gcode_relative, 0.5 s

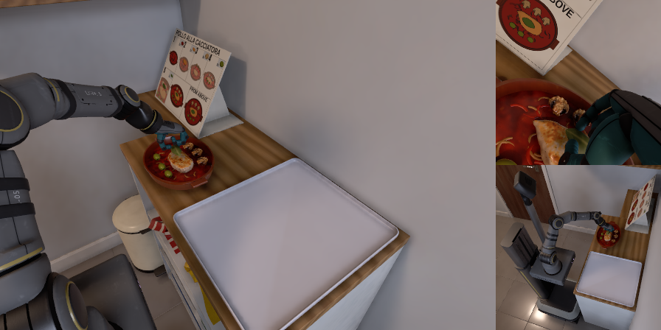R 399 417 58, 0 12 -99, 100 -8 0, 8, tips 15 24 90, 15 52 91, 5 37 56. Base. Camera 201 -261 524, 44 65 -62, 83 -56 -1

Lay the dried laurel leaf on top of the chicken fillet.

G91 G1 X0.6 Y0.5 Z-13.2 A0.0 B0.0 C0.0 S10.5
M100 (thumb) 0.0 -3.4 0.8
M100 (index) -0.5 5.4 1.6
